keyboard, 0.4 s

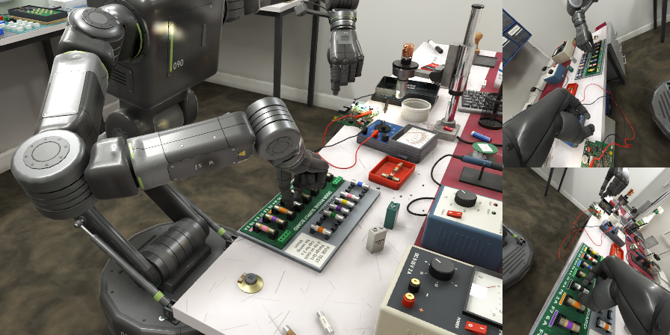R 77 485 669, 0 100 0, 58 0 81, 6, tips 14 32 125, 16 61 126, 7 45 64, -10 42 57, -22 41 52. L 205 404 1019, 0 100 0, 0 0 100, 3, tips 15 -34 124, 16 -59 125, 6 -44 74, -10 -40 66, -21 -39 60. Base. Camera 516, 0 53 85, 100 1 0

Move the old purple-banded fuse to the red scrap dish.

R> r5 w1 x1 index -1 1 0 middle 0 -2 5 ring 0 0 4 little 0 0 4 L> a3 s12
